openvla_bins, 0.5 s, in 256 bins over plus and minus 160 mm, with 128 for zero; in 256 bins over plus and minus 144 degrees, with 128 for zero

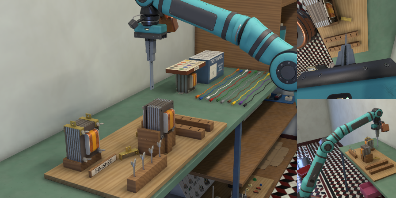R 9 -151 1518, 3 95 33, -86 -14 49, 3. Base. Camera 653, -3 -95 -31

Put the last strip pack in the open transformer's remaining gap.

115 162 38 129 128 127 0 128 128 128
